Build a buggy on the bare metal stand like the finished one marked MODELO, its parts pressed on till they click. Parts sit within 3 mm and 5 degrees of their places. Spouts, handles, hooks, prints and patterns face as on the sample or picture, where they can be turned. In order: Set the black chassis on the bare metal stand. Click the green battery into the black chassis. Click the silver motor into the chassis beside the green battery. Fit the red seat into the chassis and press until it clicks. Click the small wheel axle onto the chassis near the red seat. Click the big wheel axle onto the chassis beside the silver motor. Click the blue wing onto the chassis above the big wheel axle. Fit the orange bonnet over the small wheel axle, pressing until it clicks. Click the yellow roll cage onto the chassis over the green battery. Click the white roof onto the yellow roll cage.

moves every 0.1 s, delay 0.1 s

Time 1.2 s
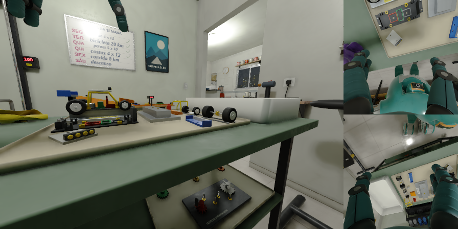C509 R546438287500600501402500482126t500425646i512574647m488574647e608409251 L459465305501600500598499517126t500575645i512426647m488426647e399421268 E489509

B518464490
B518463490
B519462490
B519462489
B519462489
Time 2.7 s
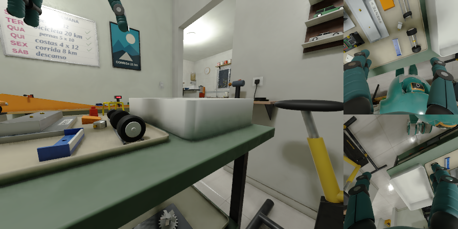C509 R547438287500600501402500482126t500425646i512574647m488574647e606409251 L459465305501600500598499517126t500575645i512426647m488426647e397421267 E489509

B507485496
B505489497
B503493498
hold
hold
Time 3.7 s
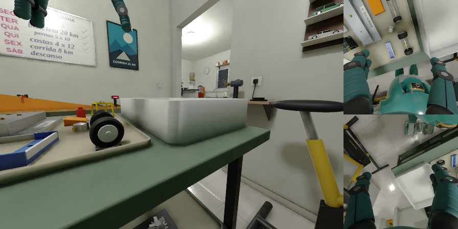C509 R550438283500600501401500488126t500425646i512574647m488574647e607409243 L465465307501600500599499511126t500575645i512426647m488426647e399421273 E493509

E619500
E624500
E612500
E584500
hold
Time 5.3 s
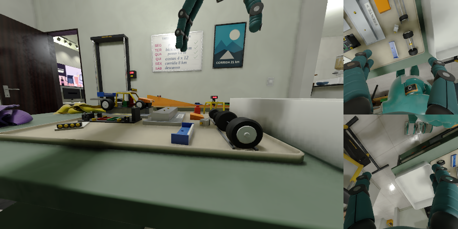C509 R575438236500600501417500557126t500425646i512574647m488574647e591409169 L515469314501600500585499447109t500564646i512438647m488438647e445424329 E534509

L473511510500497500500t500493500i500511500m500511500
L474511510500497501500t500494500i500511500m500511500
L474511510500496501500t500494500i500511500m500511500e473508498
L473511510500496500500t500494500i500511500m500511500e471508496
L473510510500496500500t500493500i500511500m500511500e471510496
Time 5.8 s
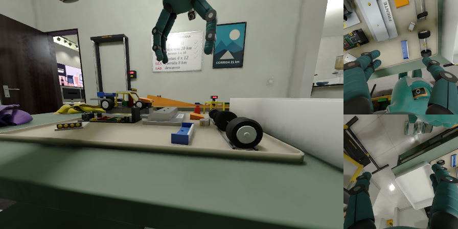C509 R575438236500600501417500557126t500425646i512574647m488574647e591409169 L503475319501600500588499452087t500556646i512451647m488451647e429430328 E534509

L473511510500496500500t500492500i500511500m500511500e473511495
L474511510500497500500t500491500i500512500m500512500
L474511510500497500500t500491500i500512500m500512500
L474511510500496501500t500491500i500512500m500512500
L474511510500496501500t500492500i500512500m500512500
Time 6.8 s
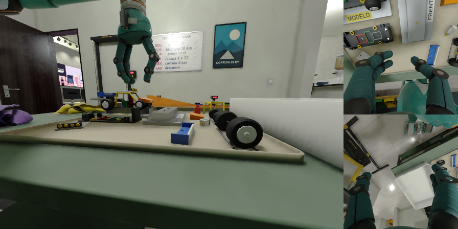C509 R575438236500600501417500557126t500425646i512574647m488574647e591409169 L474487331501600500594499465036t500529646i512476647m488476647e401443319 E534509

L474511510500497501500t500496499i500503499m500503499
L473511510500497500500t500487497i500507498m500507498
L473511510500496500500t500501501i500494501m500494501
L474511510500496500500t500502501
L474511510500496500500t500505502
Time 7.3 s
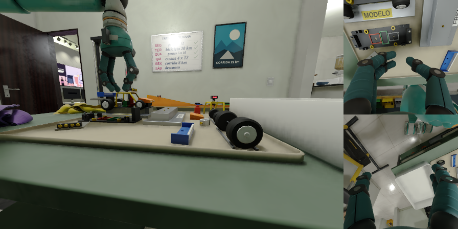C509 R575438236500600501417500557126t500425646i512574647m488574647e591409169 L460493336501600500596499472026t500522644i512479646m488479646e390448310 E534509

L474511510500496500500i500497501m500497501e486510485
L474511510500497501500e487510486
L474510510500497500500e488509485
L473511510500496500500
L474511510500496500500
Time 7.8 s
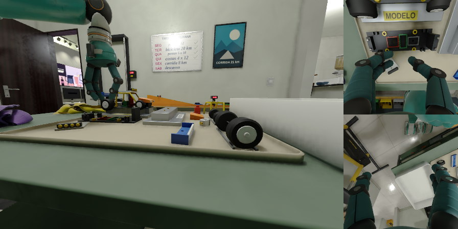C509 R575438236500600501418500557126t500425646i512574647m488574647e591409169 L445499342501600499598499478032t500525645i512476647m488476647e383453301 E534509

L474511510500496501500
L474511510500497501500
L474511510501497500500e492507487
L474511509501496500500
L479508508500497500500
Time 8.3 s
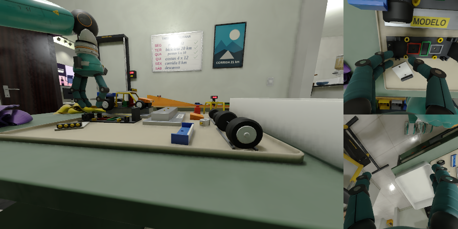C509 R575438236501600501417500556126t500425646i512574647m488574647e591409168 L431505347501600500599499485032t500525645i512476647m488476647e379456294 E534509

L484506506500498500500
L492503503
hold
L500500500
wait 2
L501507501500499501500t500495500i500505500m500505500
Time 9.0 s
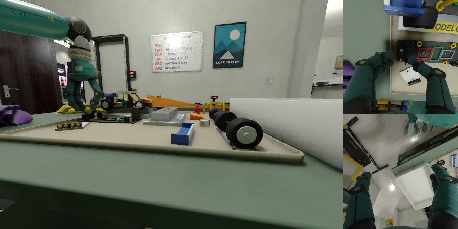C509 R575438236500600501418500557126t500425646i512574647m488574647e591409168 L427506349501600500599499487032t500525645i512476647m488476647e378456292 E534509

L501514503
L501516502500500501500t500495500i500505500m500505500
L500512501t500499500i500501500m500501500
L500507500t500492497i500506498m500506498
Lt500498500i500502500m500502500
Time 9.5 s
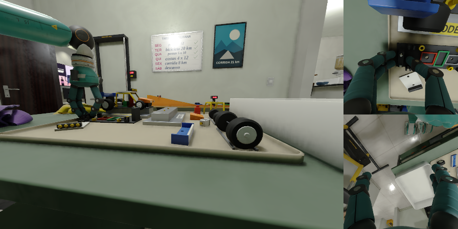C509 R575438236500600501418500557126t500425646i512574647m488574647e591409168 L427513350500600500599500487022t500520645i512481647m488481647e378455293 E534509

Lt500492497i500507498m500507498
Lt500486494i500512496m500512496
Lt500499500i500501500m500501500
Lt500493497i500506498m500506498
Lt500483492i500513495m500514495
Lt500477487i500519491m500519491
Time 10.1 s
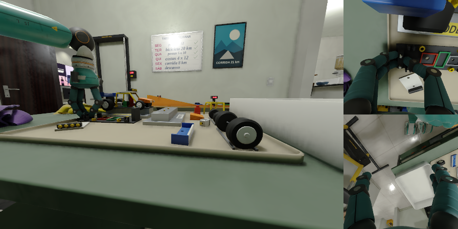C509 R575438236500600501418500557126t500425646i512574647m488574647e591409168 L427513350500600500599500487008t500512643i512488645m488487645e378455293 E534509

L500498500t500478488i500518492m500518492
L500489500t500477488i500519492m500518492e500503501
L500477500i500518492e500503501
L500461501t500478488e502500504
L502447501m500519492e505496509
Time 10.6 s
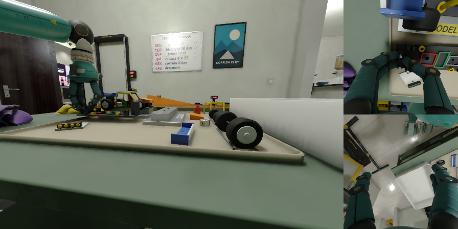C509 R575438236500600501418500557126t500425646i512574647m488574647e591409169 L427500350500600500599500487006t500511643i512488645m488488645e379455294 E534509

L507442503500504500500e509488514
L514446505500509500500e514480519
L528464510499517500500
L539484515499525500500
L545497517499529500500
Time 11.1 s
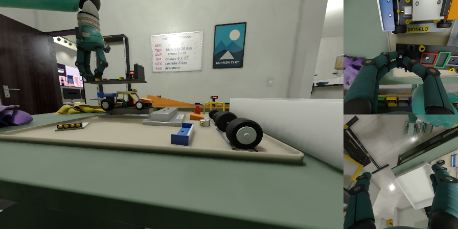C509 R575438236501600501417500556126t500425646i512574647m488574647e591409169 L438481354500600500593500464006t500511643i512488645m488488645e387448306 E534509

L546501517500529500500
L545502517500529499500
L545502517500529499500
L546503517500529500500
L546503517500530500500
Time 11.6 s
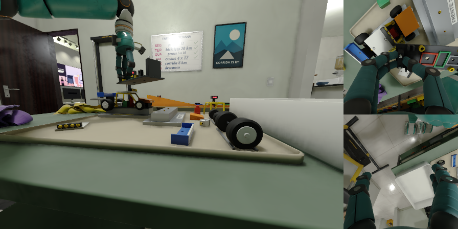C509 R575438236501600501418500557126t500425646i512574647m488574647e591409168 L463482363499600499560500420006t500511643i512488645m488488645e405444322 E534509

L545502517500530499500e537494522
L544501517500529499500e539494520
L545501516500529500500e542496519
L545504516500529500500e543498517
L543511516500528499500
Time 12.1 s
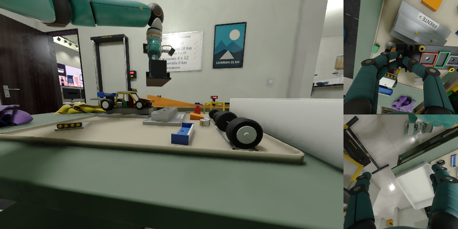C509 R575438236501600501417500557126t500425646i512574647m488574647e591409169 L488483372499600499509499400006t500511643i512488645m488488645e427442333 E534509

L538519515500525499500
L525530510500517500500
L512537505500508500500
L504531501500503500500
L501521499
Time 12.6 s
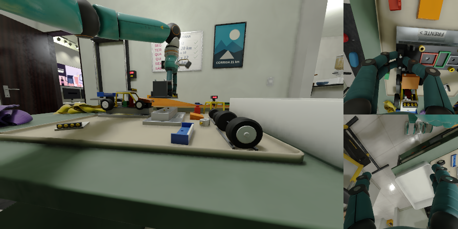C509 R575438236501600501417500557126t500425646i512574647m488574647e591409168 L500498376499600499482499402006t500511643i512488645m488488645e437447338 E534509

L500509500
L499503500
hold
hold
hold
L501500498501501499500
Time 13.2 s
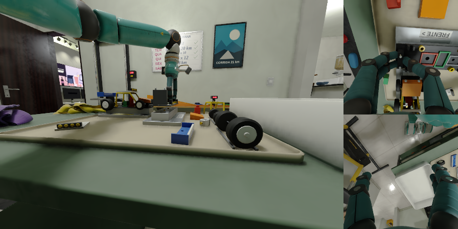C509 R575438236500600501417500557126t500425646i512574647m488574647e591409169 L500500376499600499482499402006t500511643i512488645m488488645e437448338 E534509

L501502496
L501504497501500499500
L500505500
L500506501
L500507500
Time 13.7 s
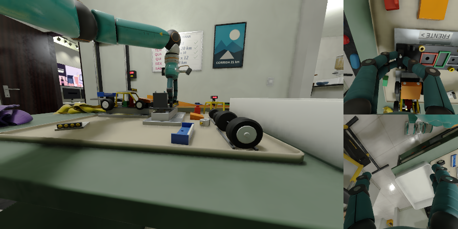C509 R575438236500600501418500557126t500425646i512574647m488574647e591409169 L500502375501600501482501402006t500511643i512488645m488488645e435449338 E534509

L500506499
L500505500
L500503500m500519490
hold
hold
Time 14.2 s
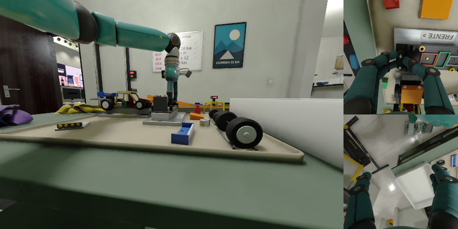C509 R575438236500600501417500557126t500425646i512574647m488574647e591409169 L500504375501600501482501402007t500511643i512488645m488488645e435450338 E534509

Lt500489495i500510496m500510496
Lt500501500i500500501m500500501
L500502500t500502500i500498500m500498500
Lt500503500i500497500m500497500
L500502500t500503500i500496500m500496500
Lt500503500
L500500500t500503500i500497500m500497500
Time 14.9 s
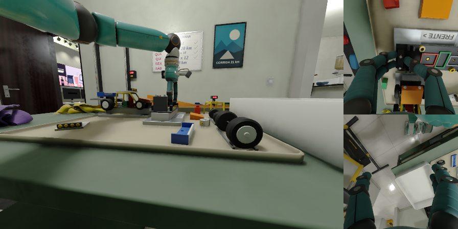C509 R575438236500600501417500557126t500425646i512574647m488574647e591409169 L500505375501600501482501402015t500515643i512484646m488484646e435450338 E534509

Lt500504501i500497500m500497500
Lt500504502i500497501m500497501
L500498500t500506502i500495501m500495501
L500491500
L498482501500498500500t500505500i500495500m500495500
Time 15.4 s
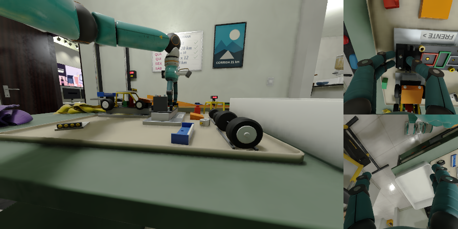C509 R575438236500600501417500557126t500425646i512574647m488574647e591409169 L500503375501600501482501402026t500522645i512479646m488479646e435449338 E534509

L492478505500489500500t500511500i500489500m500489500
L485479510500478500500e495490496
L479490514500470500500e492493496
L477501515500466501500i500497500m500497500
L475507516500464501500
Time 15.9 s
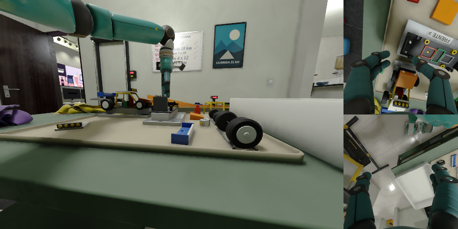C509 R575438236500600501418500557126t500425646i512574647m488574647e591409169 L491496382500600500530500405047t500532645i512468646m488468646e432446336 E534509

L475508516500464500500
L475508516500465500500
L475508515500465500500
L476508515501465500500
L476508515501466500500
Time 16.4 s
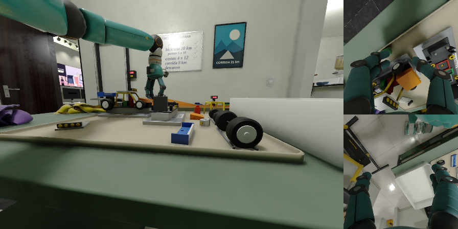C509 R575438236500600501417500557126t500425646i512574647m488574647e591409169 L478500389500600500579500438047t500533645i512468646m488468646e427448335 E534509

L479508513500470500500e496500499
L484509511500476500500
L491510506500486500500
L496512502500495500500
L499508501
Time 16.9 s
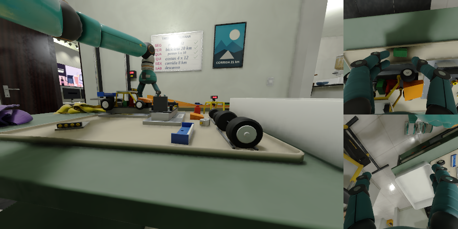C509 R575438236500600501417500557126t500425646i512574647m488574647e591409169 L471505394500600499595499470047t500533645i512468646m488468646e425449335 E534509

hold
hold
hold
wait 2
L500506500
L500513500t500496500i500504500m500504500
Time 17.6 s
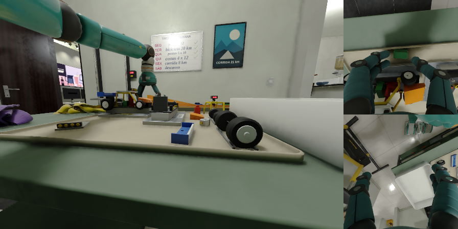C509 R575438236500600501418500557126t500425646i512574647m488574647e591409169 L471508394500600500595500470047t500533645i512469646m488469646e425450335 E534509

L500514501500500501500i500503500m500503500
L500511501t500487497i500510498m500510498
L500506500t500497500i500502500m500502500
Lt500488497i500510498m500510498
Lt500504502i500498501m500498501
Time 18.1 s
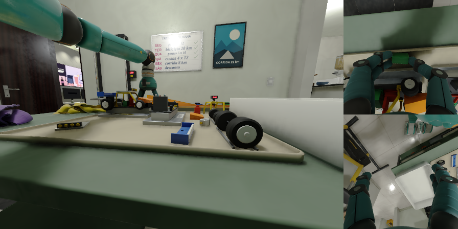C509 R575438236500600501418500557126t500425646i512574647m488574647e591409169 L471512394500600500595500470032t500524645i512475646m488475646e425452336 E534509

Lt500505501
Li500497501m500497501
hold
L501500500t500500501
Lt500499500i500501500m500501500
Li500501500m500501500
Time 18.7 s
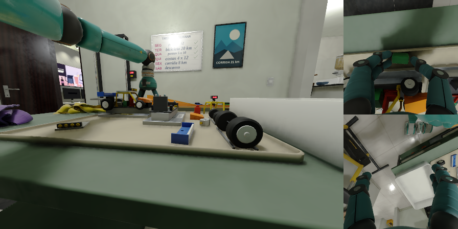C509 R575438236500600501417500557126t500425646i512574647m488574647e591409169 L471512394500600500595500470040t500529646i512472647m488472647e425452336 E534509

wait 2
Lt500499500i500501500m500501500
Lt500495500i500505500m500505500
hold
Lt500495500i500505500m500505500
Lt500494498i500505498m500505498
Lt500483494i500513496m500513496
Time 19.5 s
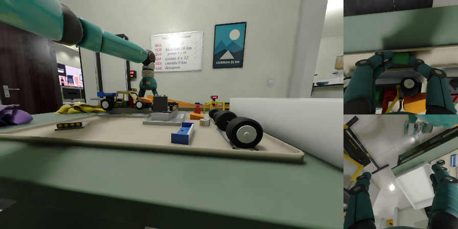C509 R575438236500600501418500557126t500425646i512574647m488574647e591409169 L471512394500600500595500470033t500526646i512476647m488476647e425452336 E534509

Lt500473488i500521492m500521492
L500494500t500471486i500523491m500522491
L500483500t500471487m500523491
L501466499i500524491
L503450497501500500500
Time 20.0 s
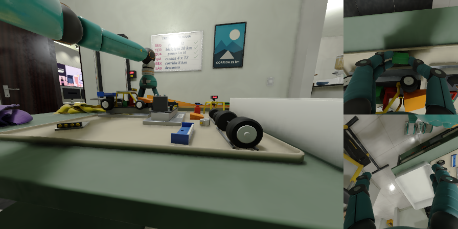C509 R575438236500600501417500557126t500425646i512574647m488574647e591409169 L472504394500600500595500470029t500523645i512477646m488477646e426449335 E534509

L510451484502499500500
L520466466503497501500
L527484453504495502500e487488491
L531498447505495501500e488491492
L531506445505495501500
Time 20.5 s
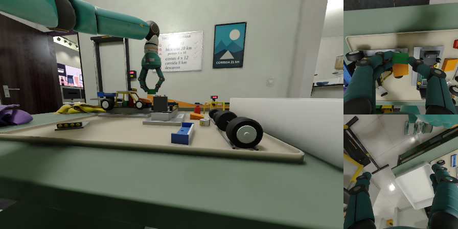C509 R575438236500600501417500557126t500425646i512574647m488574647e591409169 L481489378498600506597503475029t500523645i512477646m488477646e421443331 E534509

L531508445504495502500
L529510450504496501500
L524515459503497501500
L516517473502498501500
L508518487
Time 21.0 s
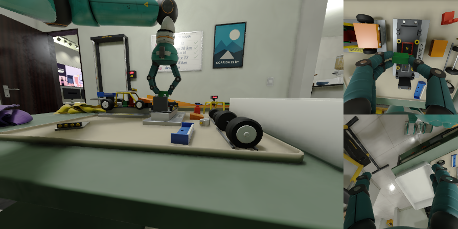C509 R575438236500600501418500557126t500425646i512574647m488574647e591409169 L495496352494599515598508482029t500523645i512477646m488477646e425442333 E534509

L502513496499499499500
L500506499
hold
hold
L500500501
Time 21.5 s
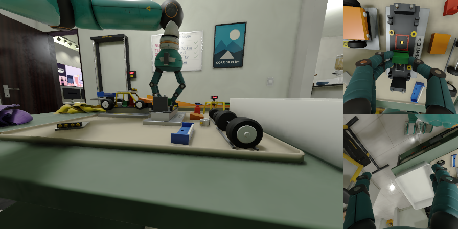C509 R575438236500600501417500557126t500425646i512574647m488574647e591409169 L496499351495599514598507483029t500523645i512477646m488477646e425443333 E534509

hold
hold
hold
L500502500499499501500
L500504501498498502500
L500505501
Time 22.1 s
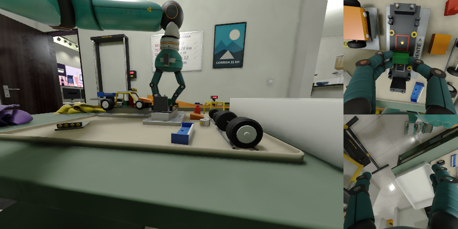C509 R575438236500600501417500557126t500425646i512574647m488574647e591409169 L496500351493599512598508485029t500523645i512477646m488477646e426443333 E534509

L500504500e502498500
L501503498e501496499
L502502497499500500500e501499500
L501502499494500498500
L500503503490500497500
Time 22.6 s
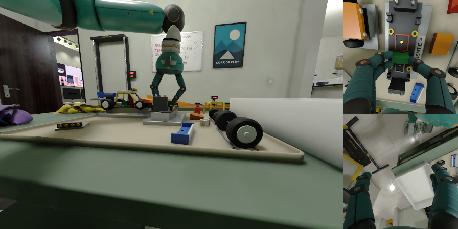C509 R575438236500600501418500557126t500425646i512574647m488574647e591409169 L496501351494599508599507485029t500523645i512477646m488477646e426443333 E534509

L499506504491500497500
L499509503494500498500
L499511502497500499500
L499514502
L499516501499500500500
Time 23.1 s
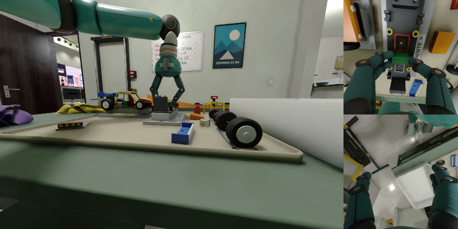C509 R575438236501600501417500557126t500425646i512574647m488574647e591409169 L496503352498600499599502484029t500522644i512477646m488477646e425445334 E534509

L499518501
hold
hold
L499513502
L499509502t500479492i500518495m500518495
L499506501t500493498i500507499m500506499
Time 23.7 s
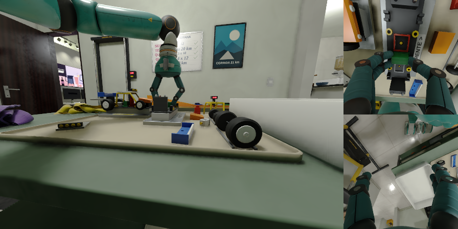C509 R575438236500600501418500557126t500425646i512574647m488574647e591409169 L496503352498600499599502484029t500522644i512476646m488476646e425445334 E534509

L499504501t500501500i500499500m500499500
L499503501t500502500i500498500m500498500
Lt500503500i500497500m500497500
Lt500503500i500496500m500497500
Lm500497500
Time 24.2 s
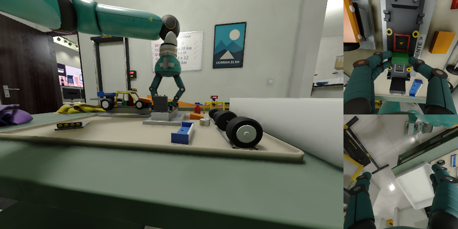C509 R575437236500600501417500557126t500425646i512574647m488574647e591409169 L496503352498600498599502484036t500526644i512473646m488473646e425445334 E534509

Li500498500m500499500
L500499500t500505500i500497500m500497500
L501491500t500505501m500497501
L503483499500502500500t500498502i500503501m500503501
L512479491500507500500t500497501
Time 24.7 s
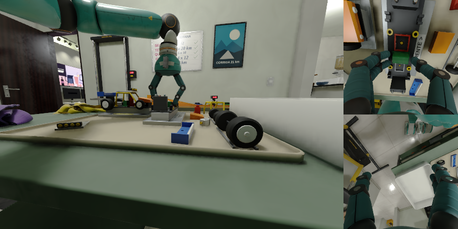C509 R575437236501600501417500557126t500425646i512574647m488574647e591409169 L497499351498600498598502482042t500529645i512471647m488471647e425444333 E534509

L521480483500514500500t500496500m500505500
L530491477500519499500t500496500i500505500m500505500e523491504
L534504474500523499500t500495499i500503499m500503499
L535509473500524499500t500486496i500510497m500510497
L534511473500523499500t500497499i500504499m500503499
